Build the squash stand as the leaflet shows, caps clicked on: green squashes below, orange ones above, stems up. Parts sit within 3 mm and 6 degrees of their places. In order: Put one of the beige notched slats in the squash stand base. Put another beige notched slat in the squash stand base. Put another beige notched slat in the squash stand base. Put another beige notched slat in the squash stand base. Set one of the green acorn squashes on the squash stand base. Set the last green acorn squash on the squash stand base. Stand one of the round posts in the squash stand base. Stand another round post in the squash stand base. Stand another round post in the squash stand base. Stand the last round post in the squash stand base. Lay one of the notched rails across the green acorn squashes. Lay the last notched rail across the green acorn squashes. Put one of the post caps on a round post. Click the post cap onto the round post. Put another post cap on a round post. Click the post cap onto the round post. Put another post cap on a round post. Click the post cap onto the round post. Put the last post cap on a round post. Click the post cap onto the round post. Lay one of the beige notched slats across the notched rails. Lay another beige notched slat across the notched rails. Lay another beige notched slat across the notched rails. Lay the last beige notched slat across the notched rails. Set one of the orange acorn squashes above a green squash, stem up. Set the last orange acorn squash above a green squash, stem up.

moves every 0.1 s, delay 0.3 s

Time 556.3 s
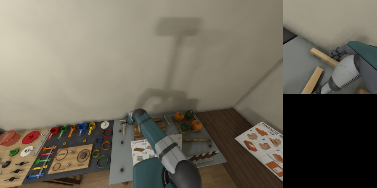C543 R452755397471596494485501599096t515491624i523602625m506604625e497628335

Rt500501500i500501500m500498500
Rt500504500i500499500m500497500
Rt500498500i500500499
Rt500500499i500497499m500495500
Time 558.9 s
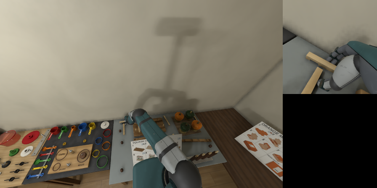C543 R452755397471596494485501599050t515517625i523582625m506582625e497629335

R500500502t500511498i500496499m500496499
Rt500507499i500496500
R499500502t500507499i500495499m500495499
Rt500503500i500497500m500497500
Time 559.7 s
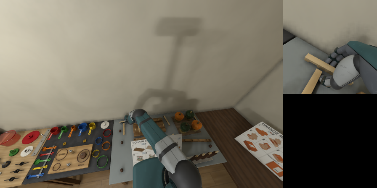C543 R452755399471596495485501599033t515527623i524574625m506575624e497629335

Rt500499500i500501500m500499500
Rt500504499i500498499m500498499
Rt500508498i500496499m500496499
R501500501t500503500i500496500m500496500
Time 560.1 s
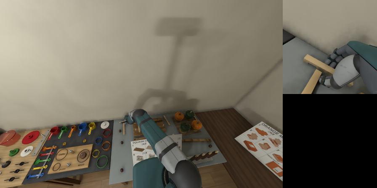C543 R452755399471596495485501599031t515525624i524571625m506571625e497630335

Ri500497501m500496501
Rt500496501i500502501m500501501
Rt500502500i500499500m500499500
Rt501508499i500497499m500496499
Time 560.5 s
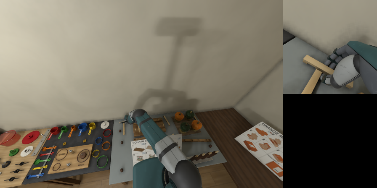C543 R452755399471596495485501599021t515531623i524567625m506567625e497630335

Rt501509498i500496499
Rt500508498i500496499m500496498
Rt500506498i499497499m500496498
Rt500505499
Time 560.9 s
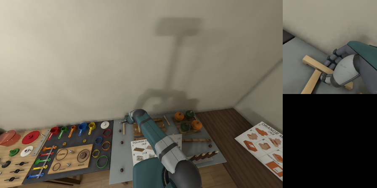C543 R452755399471596495486501599020t516531624i524566625m506565625e498630335

Rm500497499
Ri500497500
hold
Rm500496499
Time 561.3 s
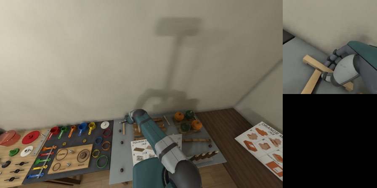C543 R452755399471596495486501599013t516535623i523563624m506562624e498630335

Rt500506498i500496499
hold
hold
R500494500
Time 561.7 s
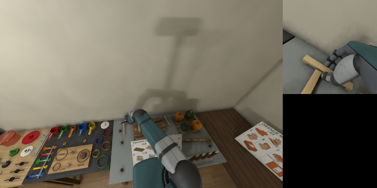C543 R452755399471596495486501599013t516535623i523563625m506562624e498630335

R500486500
R503476499499502501500
R508468497499504502500
R516459496499507503500
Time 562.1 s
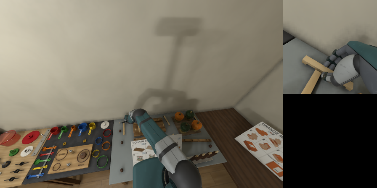C543 R452753399471596495486501599012t516535623i524562625m506562624e498629335

R523456496498509504500
R528459497497512505500
R532467497496513506500
R536480495494515506500
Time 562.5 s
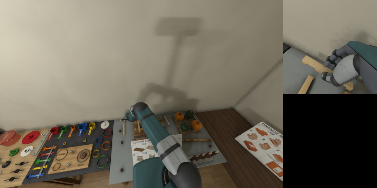C543 R457739398467594496493502600012t516535623i524562625m506562624e499614336

R539490493494516506500
R540499491494516505500
R540503491494516505500
R539506491493516505500
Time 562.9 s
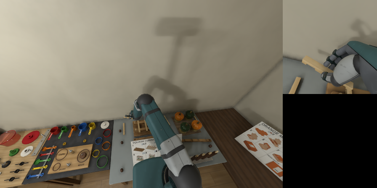C543 R468727397459591498510507599012t516535623i524562625m506562624e505598336

R538507491493516505500
R537508491494516505500
R535508492494516505500
R534507493493516505500
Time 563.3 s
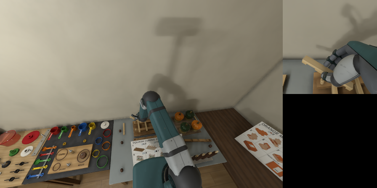C543 R486728392451587500534519592012t516535623i524562625m506562624e513594338

R533507494493516504500
R532506495493516504500
R532505496493516504500
R531504497493516504500
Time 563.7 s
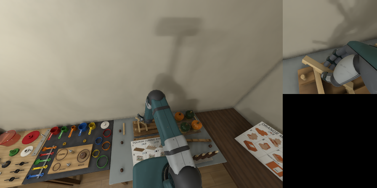C543 R500731389445583505553530579012t516535623i524562625m506562624e520594340

R529504497493516504500
R528503498493516504500
R527503499493516504500
R526502500492516504500
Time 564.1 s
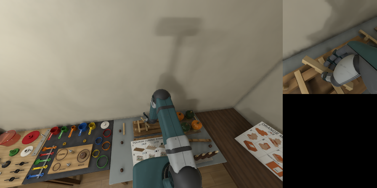C543 R512733387441580510567541561012t516535623i524562625m506562624e527594342

R525502500492516504500
R524501501492516503500
R522502501493515503500
R517505501494511502500
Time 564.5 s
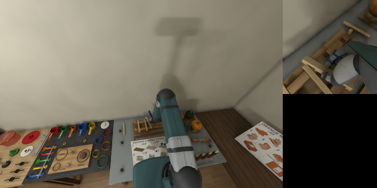C543 R523734387440578516577551539012t516535623i524562625m506562624e534594342

R512508501496508501500
R506505501498504501500
Rt501506498i499496499
R501500500500500500500
